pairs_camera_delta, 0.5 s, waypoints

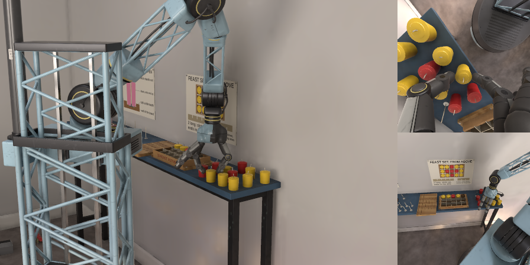R 46 135 1977, -3 98 21, -100 -4 5, 37, tips 0 -32 176, 30 125 157, 0 29 178, -30 125 157. Camera 609, 0 -98 -22

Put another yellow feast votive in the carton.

position x=+0 y=-5 z=-1 grip=-18 thumb thumb_x=+0 thumb_y=+8 thumb_z=-2 index index_x=+0 index_y=-9 index_z=+7 middle middle_x=+0 middle_y=-12 middle_z=-3 ring ring_x=+0 ring_y=-9 ring_z=+7
